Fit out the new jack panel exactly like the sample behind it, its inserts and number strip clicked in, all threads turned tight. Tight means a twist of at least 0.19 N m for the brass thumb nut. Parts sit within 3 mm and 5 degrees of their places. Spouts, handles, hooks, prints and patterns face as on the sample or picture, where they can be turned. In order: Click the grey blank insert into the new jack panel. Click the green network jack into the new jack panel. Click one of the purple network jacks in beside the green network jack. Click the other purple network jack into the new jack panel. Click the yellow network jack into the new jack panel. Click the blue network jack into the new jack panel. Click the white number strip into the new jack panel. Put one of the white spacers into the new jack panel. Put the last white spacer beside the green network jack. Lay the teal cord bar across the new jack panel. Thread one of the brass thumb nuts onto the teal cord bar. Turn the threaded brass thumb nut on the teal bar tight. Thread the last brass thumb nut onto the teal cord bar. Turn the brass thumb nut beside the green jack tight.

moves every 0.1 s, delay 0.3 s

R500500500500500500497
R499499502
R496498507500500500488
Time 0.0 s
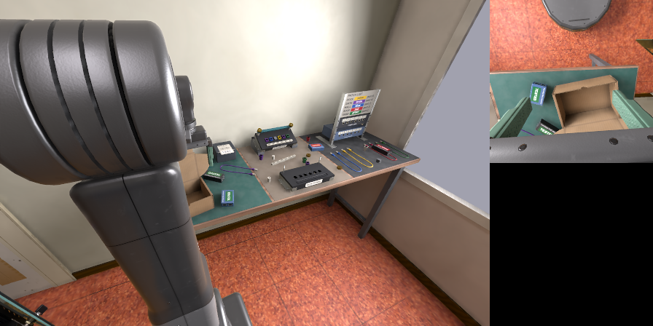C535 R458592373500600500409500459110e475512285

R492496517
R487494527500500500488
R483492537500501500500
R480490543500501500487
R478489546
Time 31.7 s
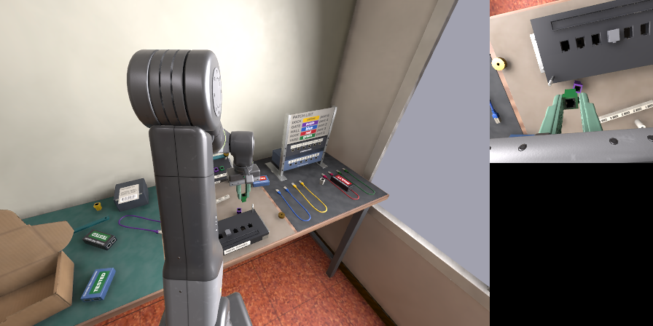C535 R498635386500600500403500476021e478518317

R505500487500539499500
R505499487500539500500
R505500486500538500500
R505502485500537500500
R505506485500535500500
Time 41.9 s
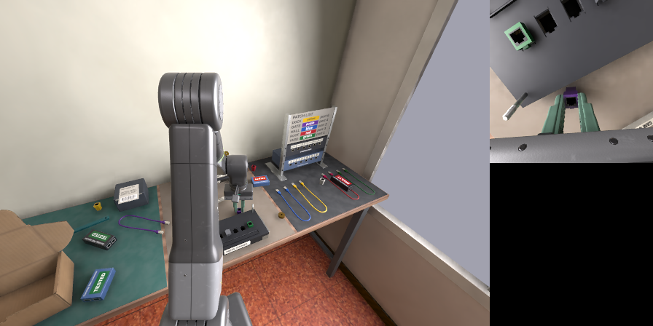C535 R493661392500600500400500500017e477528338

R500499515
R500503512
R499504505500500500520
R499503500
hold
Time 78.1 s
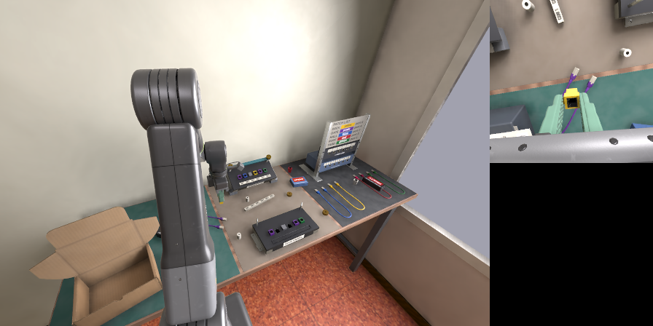C535 R476650398500600500533500406021e469526333

R554499487500498500500
R555499487500498499500
R555499487500498499500
R554498487500498499500
R553498487
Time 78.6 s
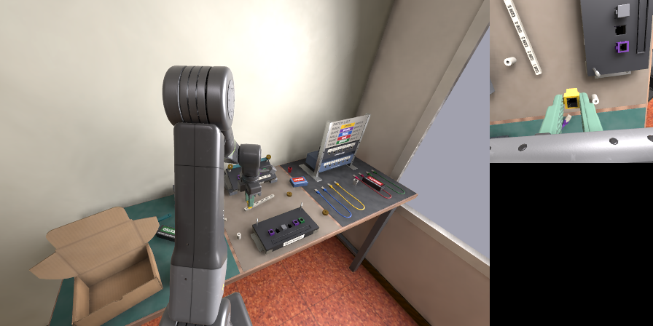C535 R507650392499600500537500407021e483525331

R549499488500499499500
R542499490
R529499493500499500500
R517499495
R507499497
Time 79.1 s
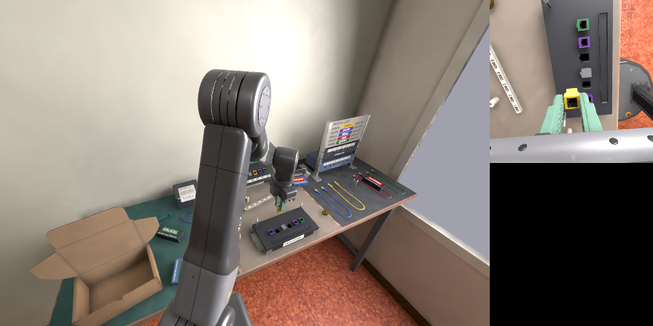C535 R536650385500600500539500408021e497527331

hold
hold
hold
hold
hold
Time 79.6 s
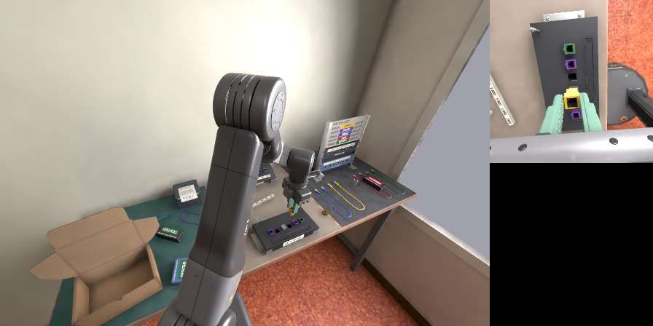C535 R546650383500600500540500408021e502528331

R498500499
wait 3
R499503499
R500509499
R500518499
R501525499
R501528499
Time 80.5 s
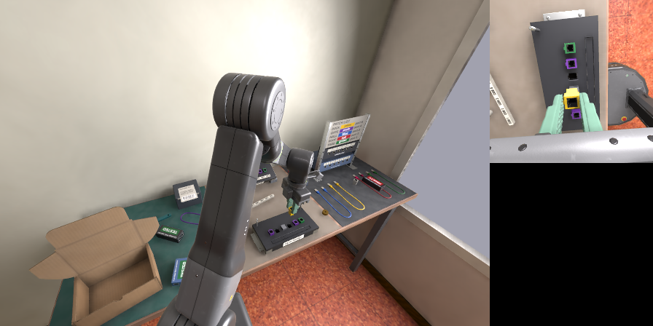C535 R545650383500600500540500408021e502528331

R500527498
R500520498
R500512499
hold
R499501499
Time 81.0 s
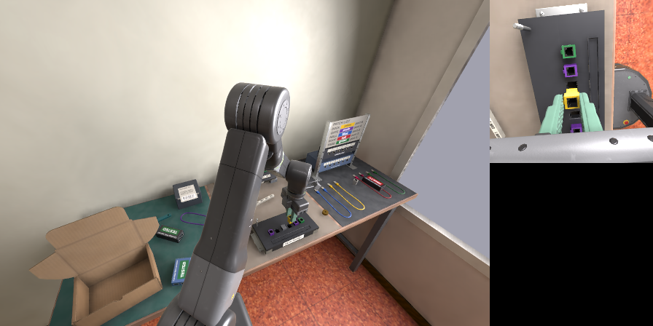C535 R546664383500600500540500408021e506534339

hold
hold
R500501500
R500502500
R500504499500499499500
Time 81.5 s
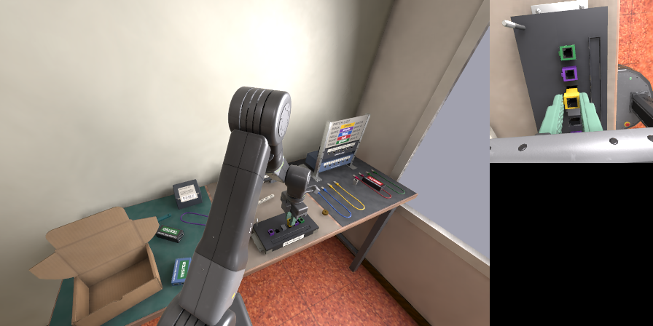C535 R546667383500600500540500408021e507536341

R500504499
R499502500500500500500
R500501501
R499501500
R498501499
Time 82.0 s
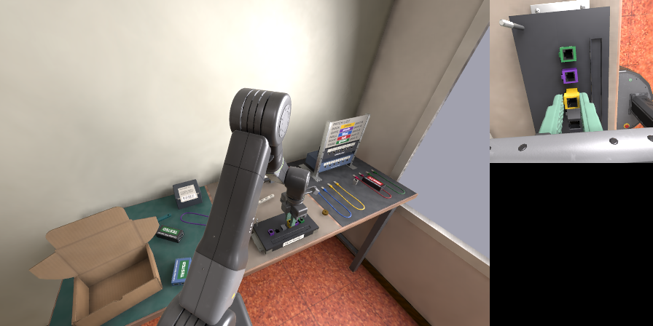C535 R546669383500600500541500409021e507537342

R498501498
R499501497
R501501497
R501501498
R501501500
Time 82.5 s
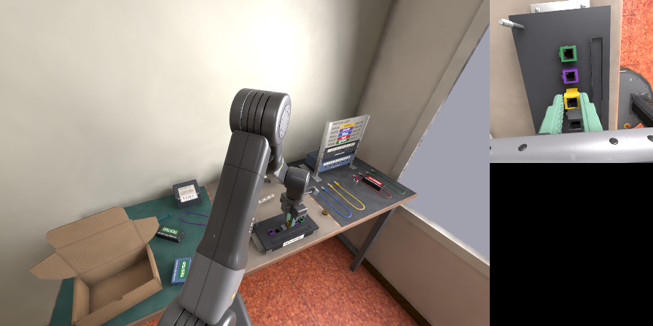C535 R546669383501600500541500409021e507537342

R500501501
R499500500
R499500499
hold
hold
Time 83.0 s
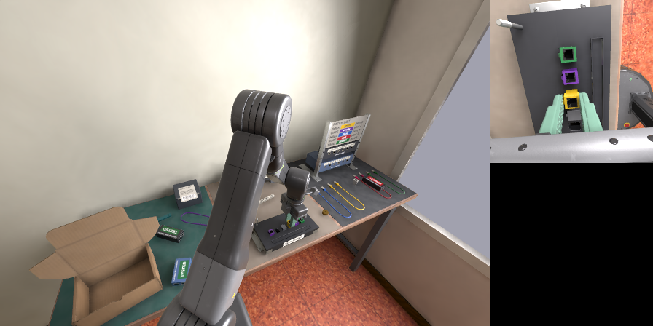C535 R546670383500600499541500409021e508538343

R500502499
R500505499
R499507499
R499508499
R499510499
R499509499
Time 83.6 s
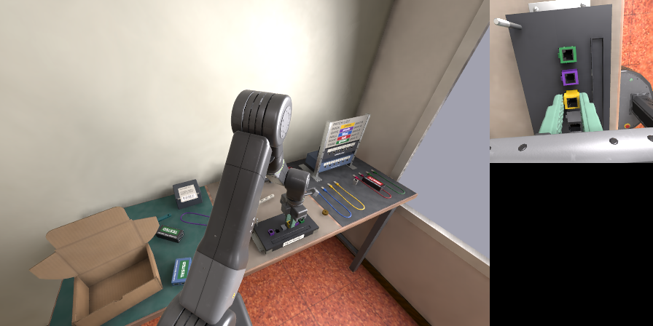C535 R546671383500600500541500409021e508538343

R499507499
hold
hold
R499502499
R499500499500500500511
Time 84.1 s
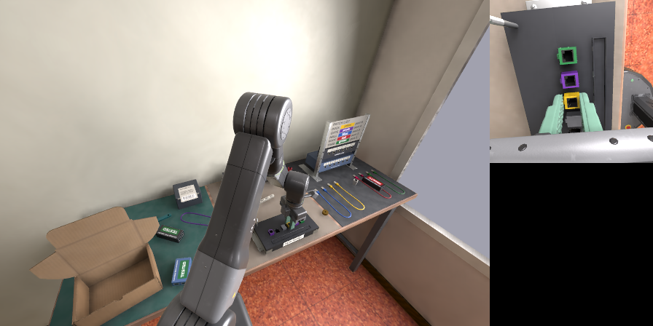C535 R546674383500600500541500409021e509539345

R499499499
hold
hold
hold
hold
hold
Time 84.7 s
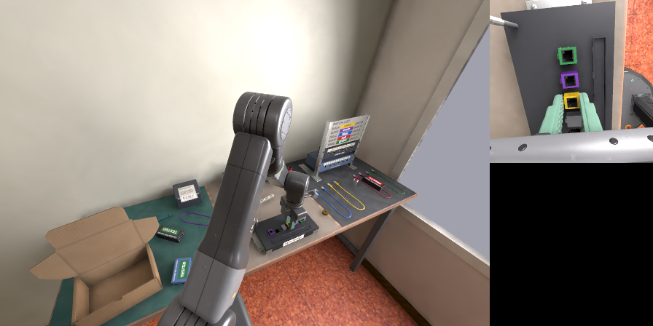C535 R546673383500600500541500409027e508539344

hold
R500493500
R499484500
R497471499
R491463499
R474469501500501500500
R456481503500502500500
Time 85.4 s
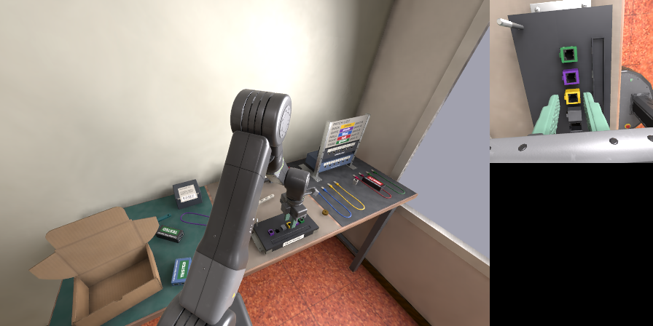C535 R546669383500600500541500409032e507537342

R445491504500503500500
R442497504500504500500
R442500504500504500500
R443500503500504501500
R443499503500504501500
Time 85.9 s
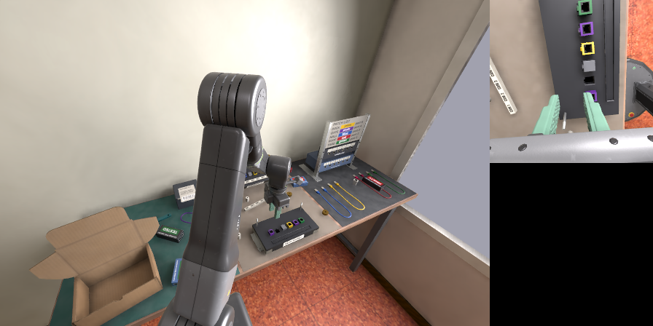C535 R526657385501600501537500407032e495528334

R442500503500505500500
R442500504500505500500
R443499504500504501503
R443499504500504501500
R442499504500504501500
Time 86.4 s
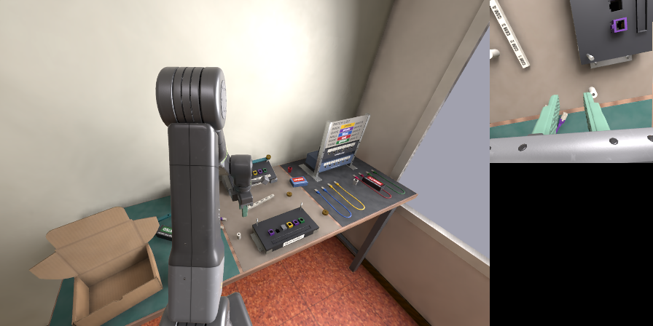C535 R494657387501600500529500404032e479526333

R442500503500504501500
R443500501500504501500
R443499500500503500500
R443499500500503500500
R443500499500503501500
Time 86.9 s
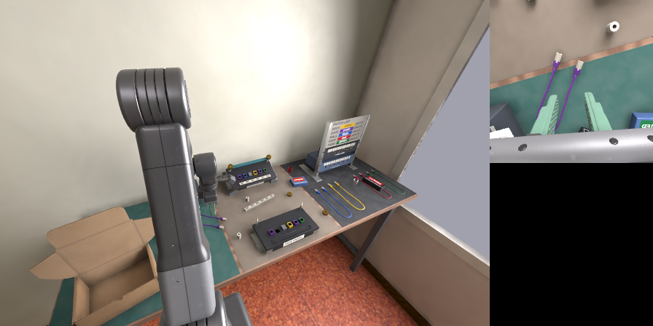C535 R463657389501600500522500402035e463526332

R443500498500502501500
R443499497500503501500
R443499495500503501500
R444499494500504501500
R444500494500504500500
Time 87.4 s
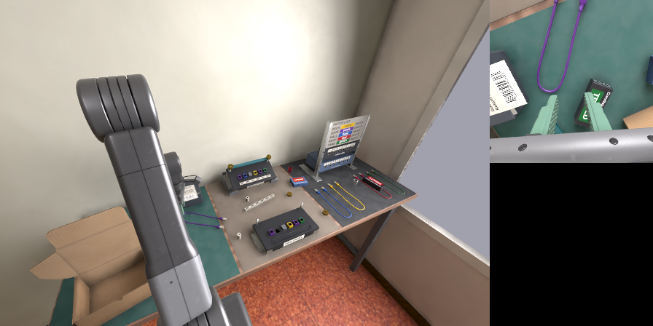C535 R431657389501600500517500401035e448529330

R444500493500504500500
R444500493500505501500
R444499493500505501500
R444499493500504501500
R444499493500504501500
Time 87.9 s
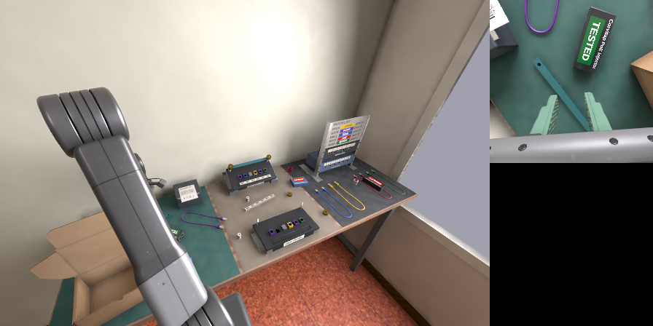C535 R399657385501600500509500400035e433534328

R444499493500504501500
R444499493500504500500
R445500493500504500503
R446502493501503501500
R451506494501503501500
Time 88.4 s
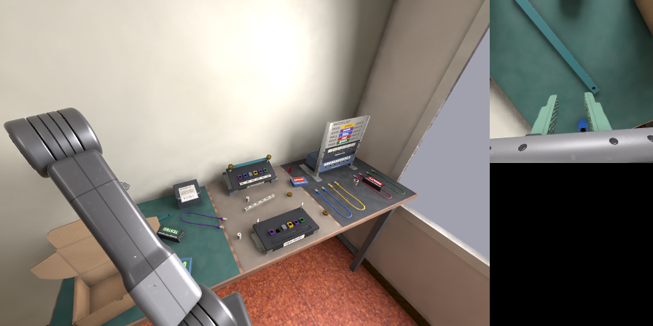C535 R368657382501600500500500400035e418542325

R467518496
R484530498
R496527500
R500517499
R502507499
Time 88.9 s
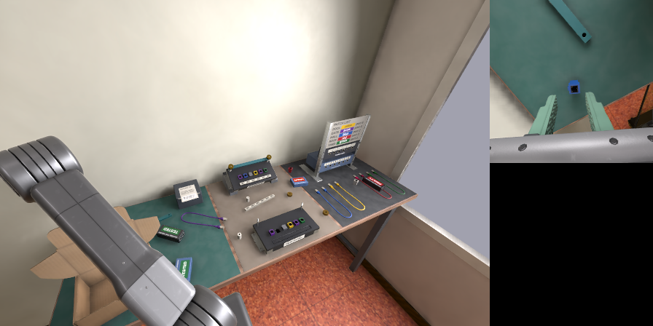C535 R343663379501600500495500400038e403556324

hold
hold
R501499500
hold
R501502498
R500506497
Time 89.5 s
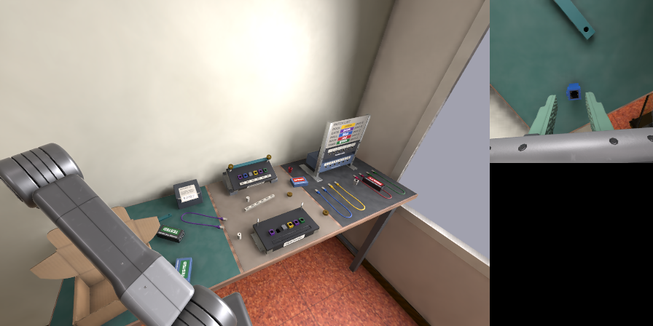C535 R343670378500600500495500400038e400561326

R499510497
R499513497
R501511498
R501507499
R501503500
hold
